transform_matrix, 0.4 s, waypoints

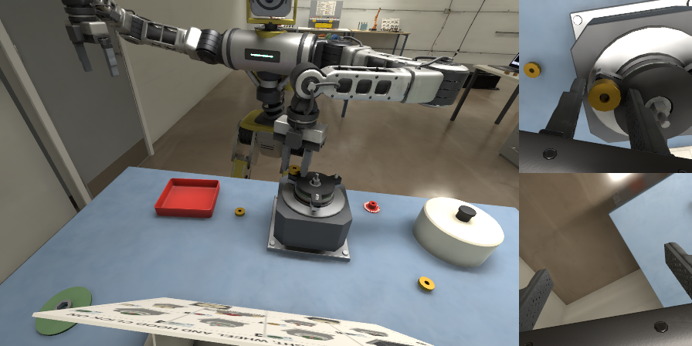R 350 -420 332, 0 0 -100, 7 100 0, 110. L 377 203 169, 0 0 -100, 12 99 0, 39. Base. Camera 870 303 498, -76 -30 -57, -38 92 2
right matrix: -0.997 0.073 0.004 0.350 0.073 0.997 0.001 -0.420 -0.004 0.001 -1.000 0.332; gripper: 0.110
left matrix: -0.993 0.119 0.002 0.377 0.119 0.993 -0.004 0.203 -0.003 -0.003 -1.000 0.169; gripper: 0.039
base: 0.000 0.000 0.000

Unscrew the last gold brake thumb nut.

left matrix: -0.458 0.889 0.000 0.378 0.889 0.458 -0.005 0.203 -0.004 -0.003 -1.000 0.169
